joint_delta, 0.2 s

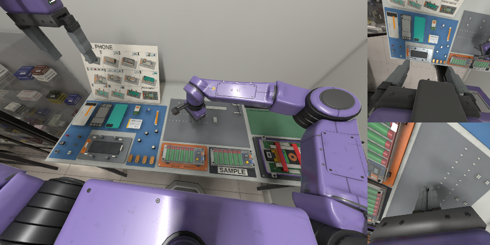R joints 100 19 77 98 69 95 -83, 449 2 870, 0 -1 -100, 74 67 0, 6. L joints 170 54 41 94 6 -143 84, 406 346 1198, 0 0 -100, 0 -100 0, 94. Torso joints 680. Base. Head 7 58. Camera 119 9 1381, 53 7 -85, 12 -99 0

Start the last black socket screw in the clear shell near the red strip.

R499419514518506490345495 L500502500502498501500500 B500500500
